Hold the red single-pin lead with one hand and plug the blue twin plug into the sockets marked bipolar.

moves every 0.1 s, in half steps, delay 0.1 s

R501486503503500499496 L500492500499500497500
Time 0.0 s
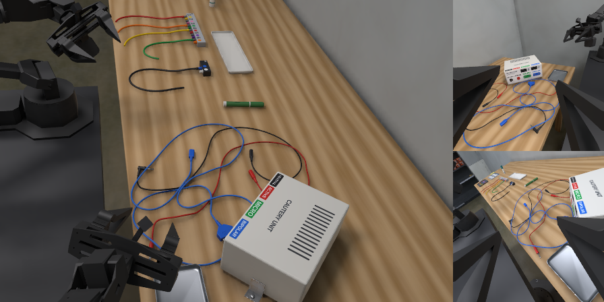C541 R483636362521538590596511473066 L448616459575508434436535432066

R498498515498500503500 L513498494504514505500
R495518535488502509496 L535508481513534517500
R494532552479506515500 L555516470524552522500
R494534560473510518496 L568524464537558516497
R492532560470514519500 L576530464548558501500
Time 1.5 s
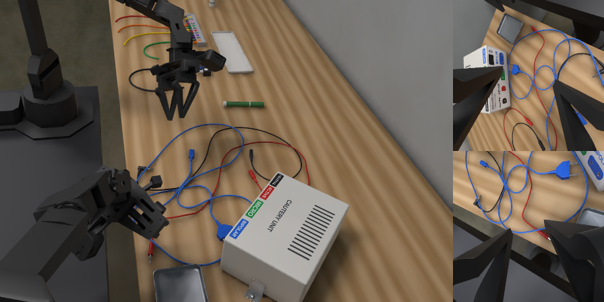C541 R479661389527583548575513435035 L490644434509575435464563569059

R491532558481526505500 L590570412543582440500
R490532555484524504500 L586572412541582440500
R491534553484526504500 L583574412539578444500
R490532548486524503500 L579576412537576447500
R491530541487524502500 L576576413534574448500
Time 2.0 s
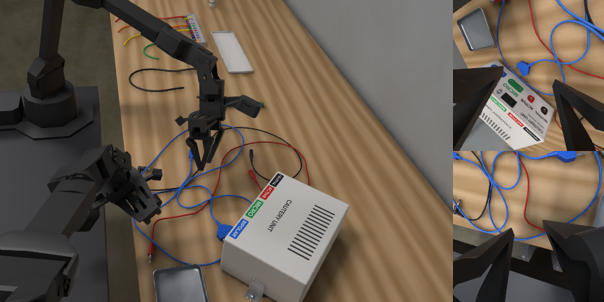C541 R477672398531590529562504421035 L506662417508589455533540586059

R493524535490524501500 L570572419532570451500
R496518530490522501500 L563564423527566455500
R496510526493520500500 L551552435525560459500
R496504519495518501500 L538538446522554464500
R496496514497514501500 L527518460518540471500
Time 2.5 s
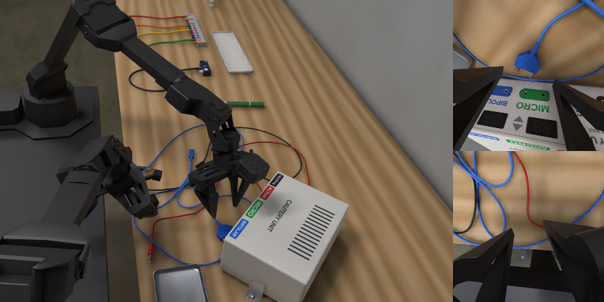C541 R477679403534593516548497413035 L516679403516594469576508564059

R496490511
R496484511503504499500 L515488486
R497482510
R497482510505500499491
R511490513507502497500 L512480496488498493500
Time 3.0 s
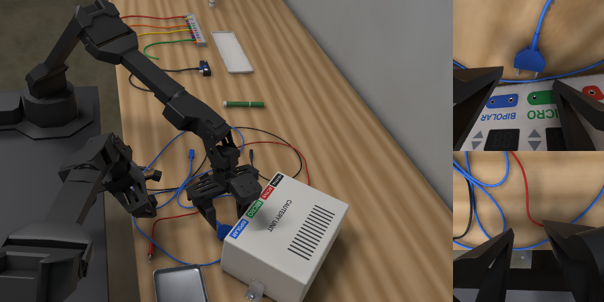C541 R476680403535593512545495411035 L517682401518594473583500556059

R531504519509508496489 L513480498478494489500
R540518522510510495500 L509496505476490493500
R543524521 L508506507
R535524516507506497500 L508504502489494496500
R519522511 L506502494
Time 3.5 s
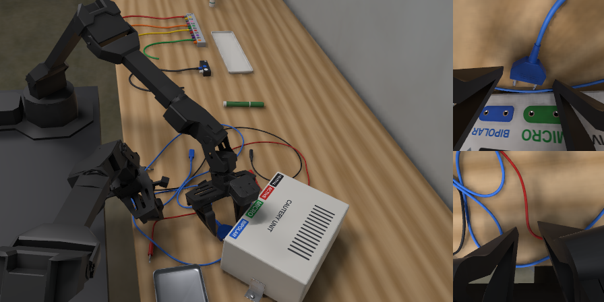C541 R482686405537592512541496409024 L518688402521591465580505559059

R508512510 L505498491
R504502509 L503500495
hold
hold
hold
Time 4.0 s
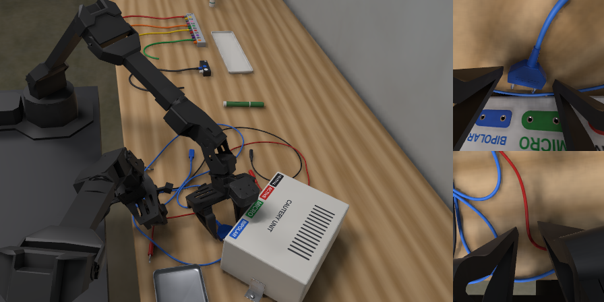C541 R483689406537592513540497409024 L518689401521591464580505560059

R500494504
R498496503503498499476 L500492496497500498460
R497496505 L500492496497500498460
L502492497498500499460
L502492497498500499490
R499488506 L502486497498498499490
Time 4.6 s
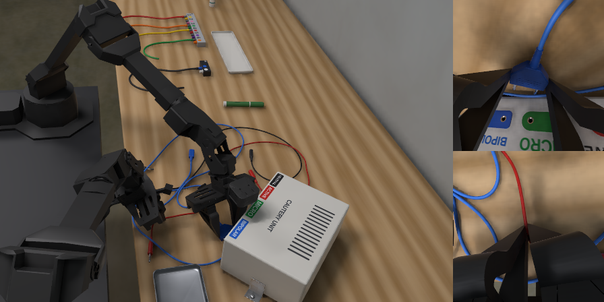C541 R482690405537592513540497409001 L518689401521591464580505560040

R494480510502500497500 L498460496498496496490
R488472516501500494500 L493432496496490495500
R484464523503500490500 L480414483495478492500
R482460526503500490500 L471404464494464491500
R483462525503500490500 L461414444495456490500
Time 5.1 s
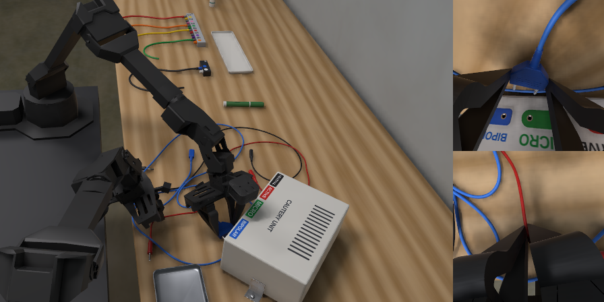C541 R481689406539591512540495409001 L516687402522591465576506565040

R487466522 L458430435496458491500
R491470518 L471440440496464491500
R496474514505500496500 L488444453496470491500
L506444471495480490500
hold
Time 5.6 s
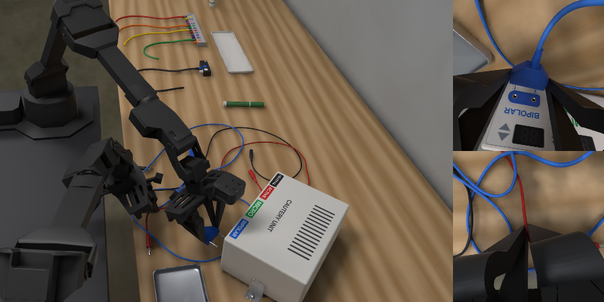C541 R479686409543590512540493409001 L508680391533591475551506586040

hold
hold
L515482495496498495500
L520500498499498497500
L524506498
L526504499
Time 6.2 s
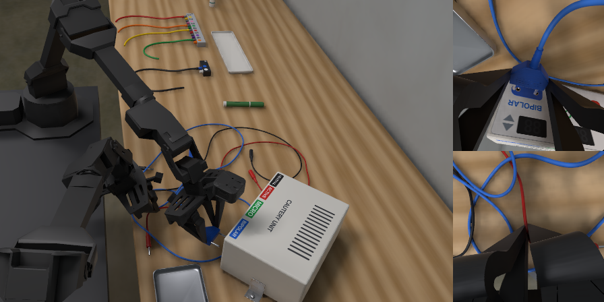C541 R479686409543589512540493409001 L509681391534591476548505587040

L527492498
L525484494
L524482491
L521480489
L520478491
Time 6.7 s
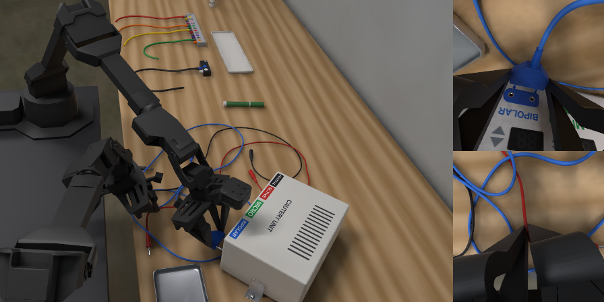C541 R479686409543589512540493409001 L512683391534591477548504588040

L521476492
L523472493494498494500
L527468493492498493500
hold
hold
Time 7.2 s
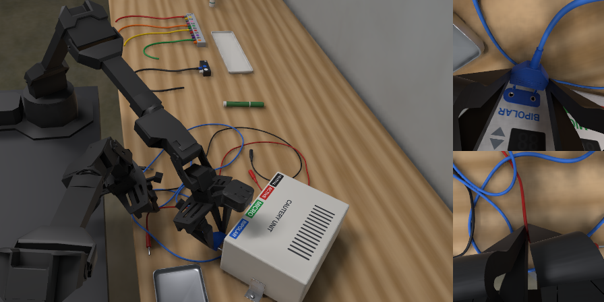C541 R479686409543589512540493409001 L512683391533592478549504587040

L521452492491498488500
L516438489490498485500
L515436490
hold
L523448493490498489500
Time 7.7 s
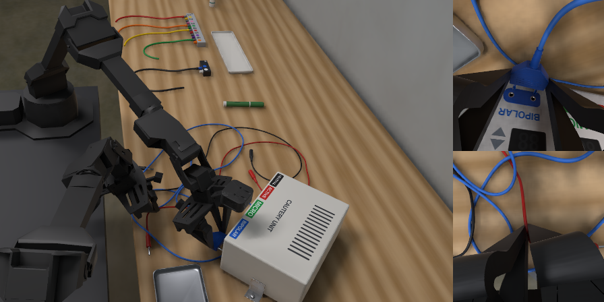C541 R479686409543589512540493409001 L512683391534591478549503587040

L531460495492498490500
L533464496
hold
hold
L523450493
L516438489491500488500
L514436488489500487500
L516438489
L524448491491500488500
L530460493494498491500
L532462494
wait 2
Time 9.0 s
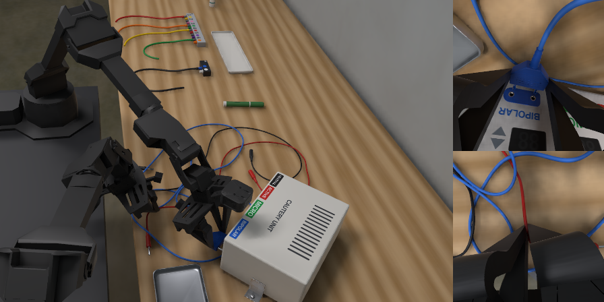C541 R479686409543589512540493409001 L512683391534591478549503587040

L522450490491498488500
L515440486489500487500
L515436486
L515438486
L522450490490498489500
L528462492492498490500
L530464493
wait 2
L523452493490498489500
L518440490488500488500
L517438491
hold
L524450491490498489500
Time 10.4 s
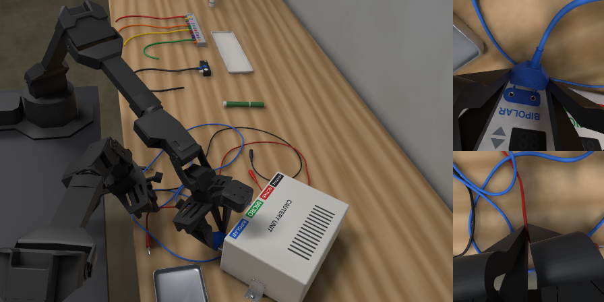C541 R479686409543589512540493409001 L512683391534592478549503587040

L528462492492498490500
L530464493
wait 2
L518456494491498492500
L505448496488498493500
L496442495
L492438493
L494440491
hold
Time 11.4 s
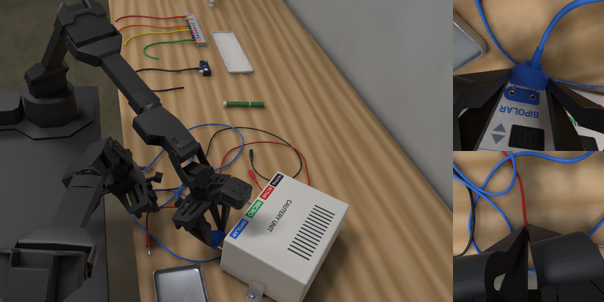C541 R479686409543589512540493409001 L511682391534591477548505588040

L503456490494502494500
L510464492496500495500
L512472496
L515478495497500498500
hold
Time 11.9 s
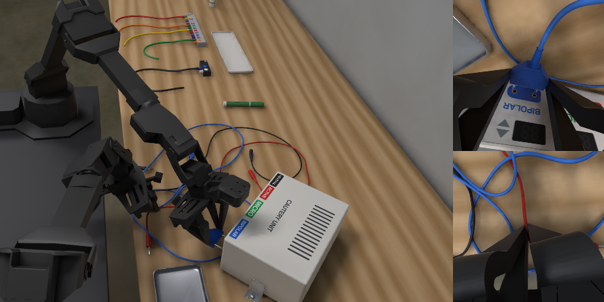C541 R479686409543589512540493409001 L511681391534591477549504587040

L514482497
hold
hold
L511480493
L515480490496500495500
L516480489
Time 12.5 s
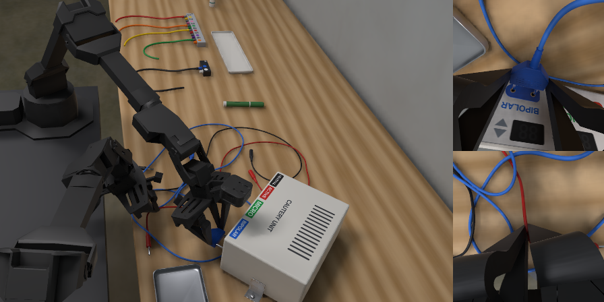C541 R479686409543589512540493409001 L511681391533591477549505587040

L518480490
L520478491
L521476492496500495500
L523474493495498492500
L526470492
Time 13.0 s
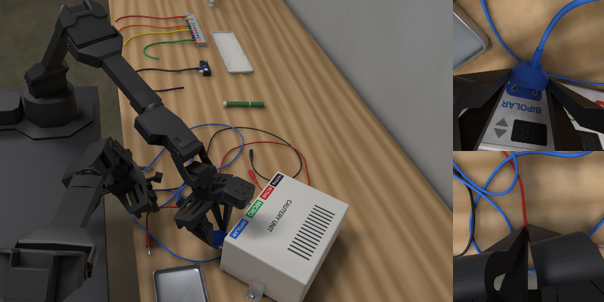C541 R479686409543589512540493409001 L513681390533591476549505587040

hold
hold
hold
L535464496493498489500
L550456495490498485500
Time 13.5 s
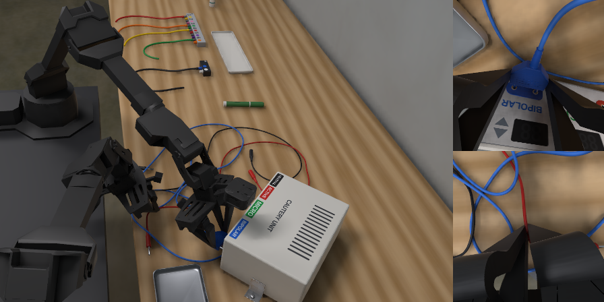C541 R479686409543589512540493409001 L513681390534591477548505588040

L567446498488496481500
L578436503487496478500
L575434508487494478500
L574432509
L572432513
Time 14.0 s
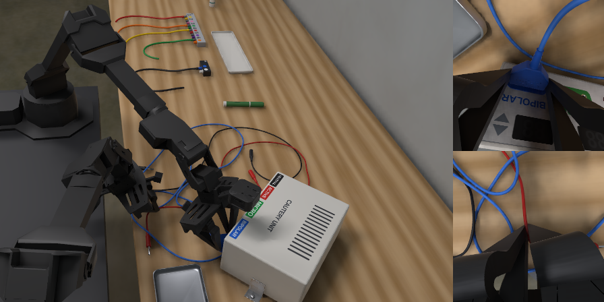C541 R479686409543589512540493409001 L516681388536590475548505587040

L565436512490494482500
L548452506491496488500
L526468499495498492500
L508474495496500495500
L495478492498502496500
L492478490498502499500
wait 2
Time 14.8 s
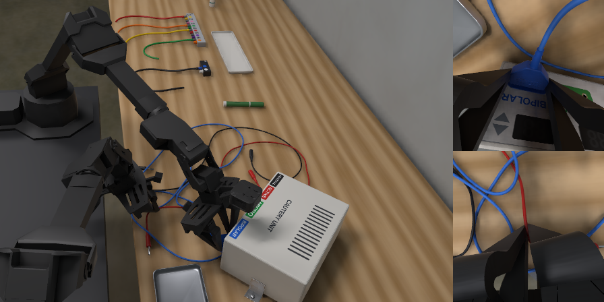C541 R479686409543589512540493409001 L516681388535591476548505587040

R502468508507500500500 L495466492496502495516
R504458509 L497456493494502491500
R510458506510500499500 L497452493
R515462502 L502440492492500490500
R519466500 L500422496
R521460501512500500519 L498406503494500494503
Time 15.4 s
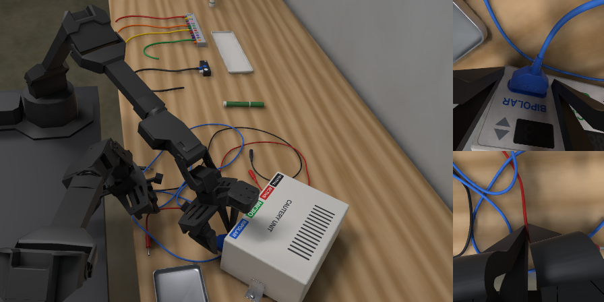C541 R479687408543589511540492409001 L515681388535590476549505587056

R516458505 L501390529
R511454509 L510382557494500494505
L523382589
R503448511 L532390610
R503432511 L529402606
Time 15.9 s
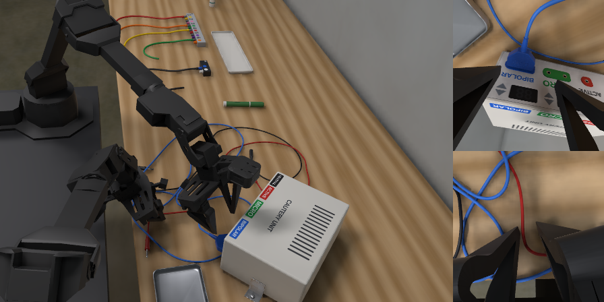C541 R482688407543589512540493409020 L516668397535590475550505586064

R502414508510500499516 L523414586
R492394493 L510432548
R482380480509500501524
R472376465 L498456503
R468382457507500500510 L498460499
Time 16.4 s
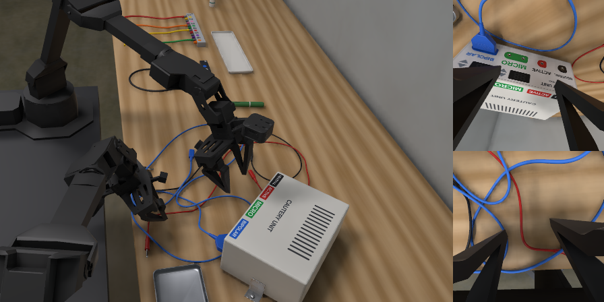C541 R481681405543589512540493408056 L520660411535590475548505587064

R470396461
R477410468
R486432480
hold
R499456497
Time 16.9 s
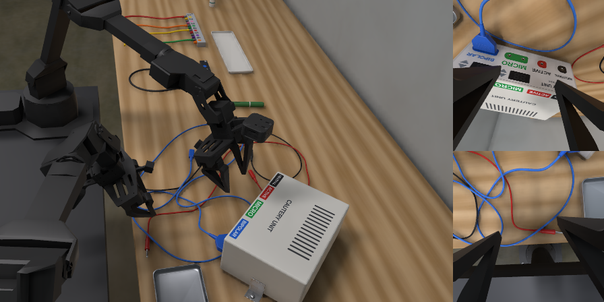C541 R476668398543589512540493409066 L519660411535590475548505587064

hold
hold
hold
hold
hold
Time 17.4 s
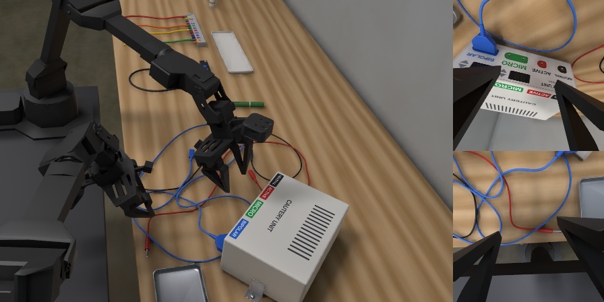C541 R476668397543589512540493409066 L519660411535590475548505587064

hold
hold
hold
hold
hold
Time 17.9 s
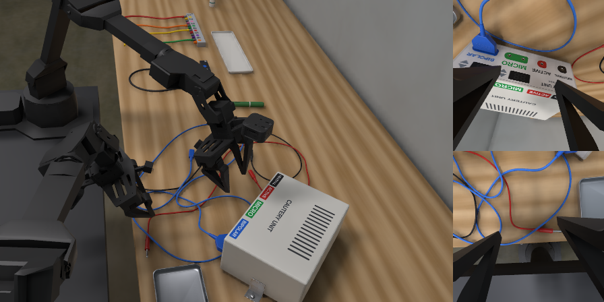C541 R476668397543589512540493409066 L519660411535590475548505587064

done
